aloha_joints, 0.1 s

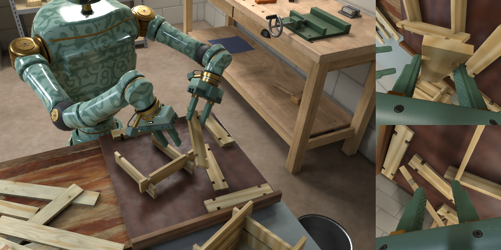R joints 83 6 -31 67 95 -129 -36, 673 -73 188, 26 33 -91, -83 -41 -39, 36. L joints 80 25 -47 83 110 -96 62, 631 64 180, 21 -64 -74, 30 76 -57, 45. Torso joints 228. Base. Camera 1289 -551 856, -59 52 -61, 66 75 0
[1.400, 0.440, -0.812, 1.450, 1.928, -1.671, 1.075, 0.41, 1.454, 0.105, -0.549, 1.172, 1.651, -2.246, -0.629, 0.32, 0.228, 0.000, 0.000, 0.000]

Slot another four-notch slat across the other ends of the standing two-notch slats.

[1.426, 0.405, -0.785, 1.324, 2.123, -1.707, 1.082, 0.32, 1.416, 0.098, -0.466, 1.198, 1.624, -2.124, -0.866, 0.32, 0.228, 0.000, 0.000, 0.000]
